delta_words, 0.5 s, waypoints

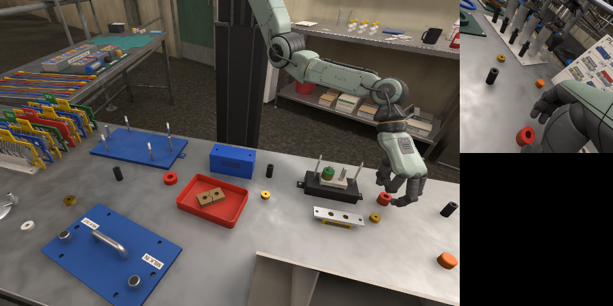R 450 465 442, 0 100 0, 18 0 -98, 50, tips 20 22 149, 31 90 150, 8 91 150, -13 48 79. Camera 518, 1 62 79, 100 -2 0

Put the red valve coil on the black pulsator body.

R down 20 near 1 tipaway 0 close 11t500506500i500494500m500495500r500500500
